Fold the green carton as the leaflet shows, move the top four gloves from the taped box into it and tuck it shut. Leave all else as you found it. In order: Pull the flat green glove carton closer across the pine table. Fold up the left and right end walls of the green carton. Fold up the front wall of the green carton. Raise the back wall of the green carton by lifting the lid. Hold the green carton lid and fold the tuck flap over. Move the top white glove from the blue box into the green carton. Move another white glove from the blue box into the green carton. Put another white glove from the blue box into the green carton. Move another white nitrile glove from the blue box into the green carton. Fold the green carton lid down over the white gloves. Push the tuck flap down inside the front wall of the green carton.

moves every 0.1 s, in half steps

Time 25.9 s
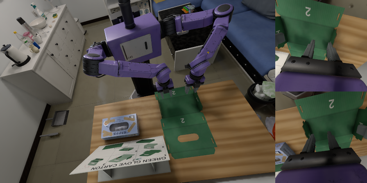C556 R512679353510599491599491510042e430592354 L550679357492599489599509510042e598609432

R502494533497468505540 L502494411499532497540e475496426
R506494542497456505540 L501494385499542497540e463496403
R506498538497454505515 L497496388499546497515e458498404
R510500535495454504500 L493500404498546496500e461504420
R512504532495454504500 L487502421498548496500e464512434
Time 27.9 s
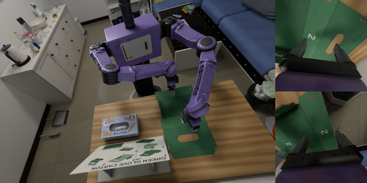C556 R523693372506599492508508599090e444611354 L536693309493600499529501404091e567623388

R505536507498468503500 L486538488499532497500
R503526506499476502500 L491528492498524496500
R502516504499484502500 L492518493499516497500
R501508503 L497510498
R499504502500496500500
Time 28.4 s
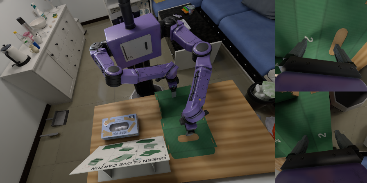C556 R524699373506600492490509599090e446616354 L534699308495600500511501401091e562627386

hold
hold
hold
R502512501498500503500 L502512501503500495500
R503526499499502506500 L501526503508500491500
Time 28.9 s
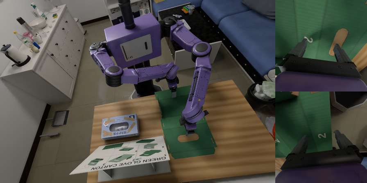C556 R524700373505600492489509599090e446616354 L534701308497600501511502401091e562628385

R503534499496502507500 L501532503
R499534497494500506500 L501526503
R500522496495500504500 L502516504501500498500
R500512491499500502500 L499508506
R502504488502500501500e493512496 L498504508
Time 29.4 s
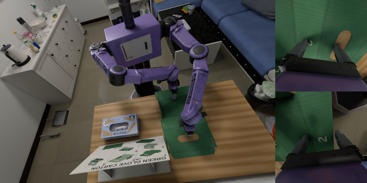C556 R525706372501599489490511599090e450619356 L535705308500600503511503401091e559629384

R501502487504500500500 L500504509
R500498491506500501500
R500496496509500500500
R502492497515500502500 L499504506
R502490497524500502500
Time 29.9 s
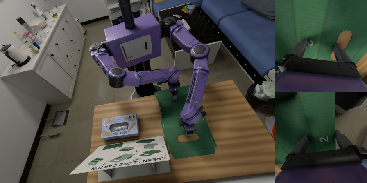C556 R525705371500600498489502599091e448621355 L535705309500600502511502401092e560629385

R501486494530500503500
R500484493533500503500
R500476488526500503500
R500472484e491506495
R504462477495502497500
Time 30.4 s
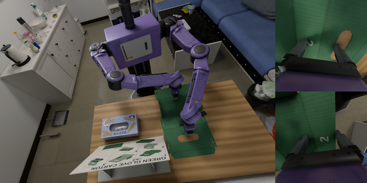C556 R525701370498599517489483598092e445624354 L535705309500600502511502401092e560629385

R503458470479502488500
R505454464471502479500
R502460460472502472500
R504468461478502467500
R504478461482500462500e434494474
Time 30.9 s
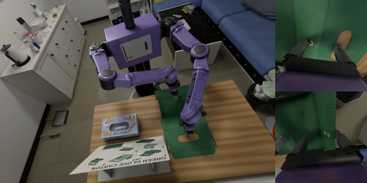C556 R526691364516599500490502599091e438617350 L535705309500600502511502401092e560629385

R503488458489498459500e430516474
R503500458495498460500e424534475
R503506463501498459500
R503508467503498463500
R501506473501498473500
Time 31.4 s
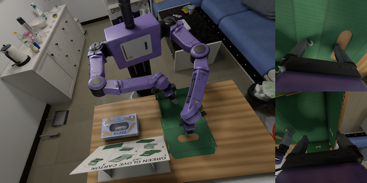C556 R527691356545590499490506599091e422622346 L535705309500600502511502401091e560629385

R500506475
R500508475
R500510475
R500510479
R500510484
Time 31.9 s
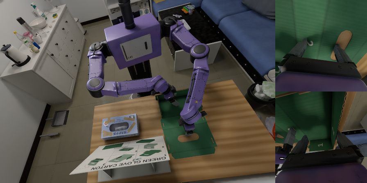C556 R527690353548588501490505599092e419624345 L535705309500600502511502401092e560629385

R499510486
R499510490496500500500
R497510505497500498500e496508500 L500502500
R494512527500500496500e491512500 L499500497
R492516546506500490500e482518499 L500498496
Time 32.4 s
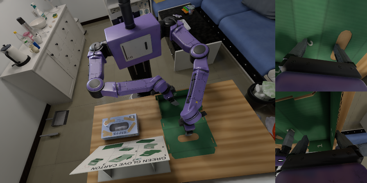C556 R526692355549587502490504599090e418625345 L535705309500600503511503401090e560629385

R494512559511498485500e475524500 L500496491
R495508550510500487500 L500494491
R495504536 L500492493
R498502520501500498500
hold
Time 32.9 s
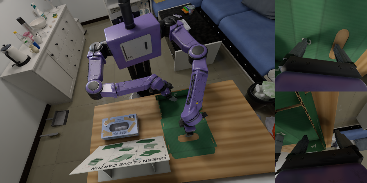C556 R525693364554584506490500600090e415629345 L535704307500600504511504401091e558629383

hold
hold
hold
R500498500500500500460
R500498500500500500460
R500500500500500500460
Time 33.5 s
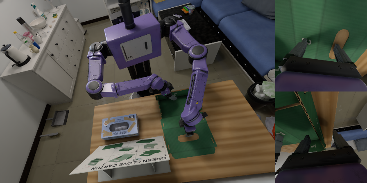C556 R526693364554584506490500599076e415628345 L535704307500600504511504401091e558629384

R500500500500500500460
R500500500500500500460
R500500500500500500460
R500500500500500500488
hold
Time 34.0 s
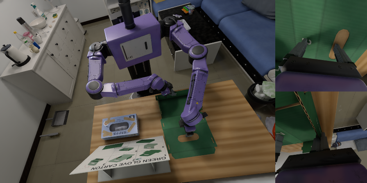C556 R526693364554584506490500599005e415628345 L535704307500600504511504401091e558629384

R496500502494498499500 L500490500500500504500
R493500508480498498500 L499474502499498511500
R492502514468498496500e503494499 L500454504498496520500
R495502518459498495500e515500502 L500438509499496527500
R496504519459500495500 L499430513500498532500
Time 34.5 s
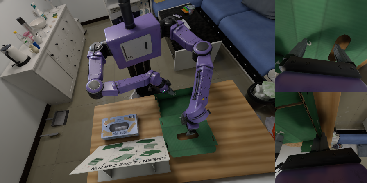C556 R524693366556582490488520597005e416627345 L535695308487599503512504401091e563626386

R499504518459500495500 L497432521502498533500
R499504513466500495500 L497450526503498532500e547498534
R500502509 L496474528501498526500
R502500501500500500500 L497494526500500521500
R501498494518500501500 L498498520499500518500
